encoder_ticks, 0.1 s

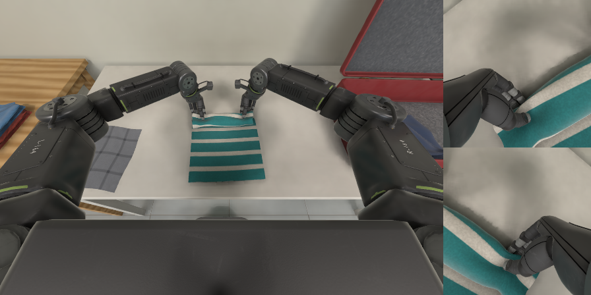R joints 73 27 -84 74 75 -71 49, 576 -91 780, -45 15 -88, 89 5 -45, 11, tips 13 21 106, 18 44 106, 3 46 106, -11 46 102, -23 50 92. L joints 73 28 -84 78 72 -72 60, 564 80 779, -43 -20 -88, -89 -5 45, 14, tips 13 -22 105, 18 -49 106, 3 -47 106, -11 -44 102, -24 -47 92. Torso joints 632. Base. Head 0 60. Camera 121 0 1285, 50 0 -87, 0 -100 0
2882,2358,1097,2889,2896,1239,2607,11,13,21,106,18,44,106,3,46,106,-11,46,102,-23,50,92,2881,2365,1087,2941,2866,1232,2727,14,13,-22,105,18,-49,106,3,-47,106,-11,-44,102,-24,-47,92,632,0,0,2048,2049,2731

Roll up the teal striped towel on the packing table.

2894,2354,1082,2877,2920,1237,2599,0,13,25,105,18,38,104,3,40,105,-11,40,102,-23,44,92,2900,2359,1061,2927,2896,1236,2722,0,13,-28,105,18,-42,106,3,-41,106,-10,-39,102,-23,-42,92,632,0,0,2048,2048,2731
